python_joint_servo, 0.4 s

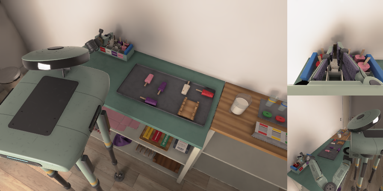R joints -74 83 77 119 -42 -43 132, 865 67 162, 94 -20 -27, -21 -98 0, 9. Torso joints 617. Base. Camera -385 -463 1124, 60 12 -79, 22 -98 2
arm.servo_j([-1.289, 1.446, 1.351, 2.073, -0.733, -0.757, 2.306])
arm.gripper.move(0.009)
torso.move(0.617)
base.move(0.000, 0.000, 0.000)

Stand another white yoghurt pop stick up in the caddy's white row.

arm.servo_j([-1.302, 1.354, 1.420, 2.085, -0.615, -0.735, 2.293])
arm.gripper.move(0.007)
